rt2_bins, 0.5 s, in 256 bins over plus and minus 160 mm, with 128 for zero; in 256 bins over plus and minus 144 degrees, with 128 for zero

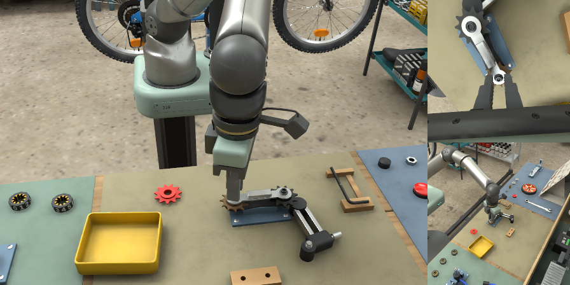R 635 76 939, 0 0 -100, 93 -36 0, 16. Base. Camera 1128 -21 1426, -78 10 -62, 13 99 -1

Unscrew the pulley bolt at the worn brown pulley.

0 128 128 124 128 128 88 219 128 128 128
